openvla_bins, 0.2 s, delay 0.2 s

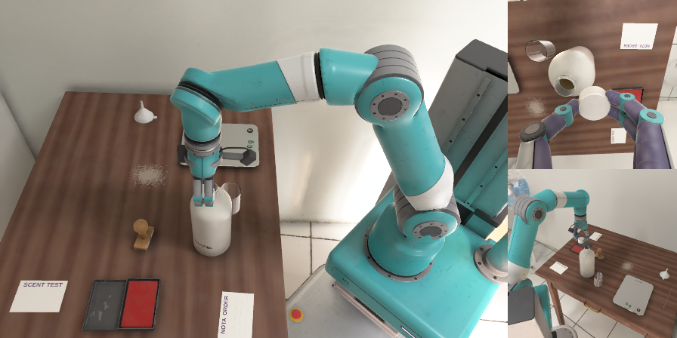R -92 41 785, -6 65 76, 1 76 -65, 26, tips 0 -20 121, 10 20 123, -10 21 123. Camera 873, 6 -65 -76

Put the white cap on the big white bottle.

130 122 138 126 127 128 27 128 128 128 128 128 128 128 128 128
